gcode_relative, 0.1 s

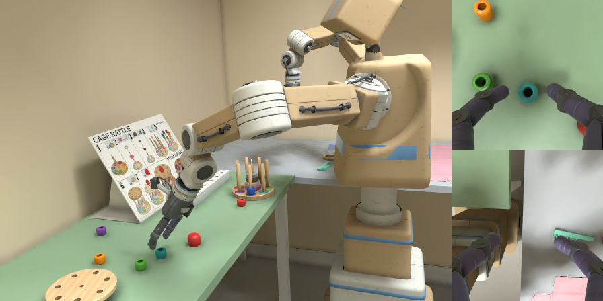R 331 -329 201, 0 0 -100, 0 -100 0, 60, tips 0 -39 146, 0 38 147. L 486 426 51, 53 0 -85, 0 -100 0, 42, tips 0 30 146, 0 -29 146. Base. Camera -51 1206 495, 39 -89 -24, -92 -39 -7

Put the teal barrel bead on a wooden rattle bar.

T1 G91 G1 X0.0 Y0.0 Z0.0 A0.0 B0.0 C0.0 S60.4
T2 G91 G1 X-0.1 Y0.0 Z-3.8
